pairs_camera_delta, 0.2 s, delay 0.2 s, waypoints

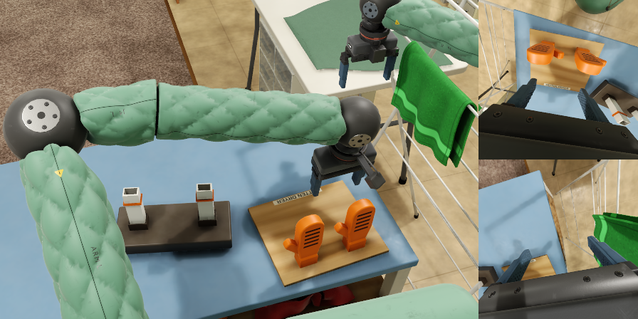R 317 -205 1287, 2 70 72, 97 -19 16, 110. L 199 51 1051, 0 56 83, -96 24 -16, 81. Camera 1010, -2 -69 -72

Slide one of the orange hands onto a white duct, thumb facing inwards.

R: position x=+0 y=+0 z=+0 rotation rx=+0.1 ry=+0.0 rz=+0.0 | L: position x=+61 y=+19 z=+7 rotation rx=-10.4 ry=-1.1 rz=-2.7
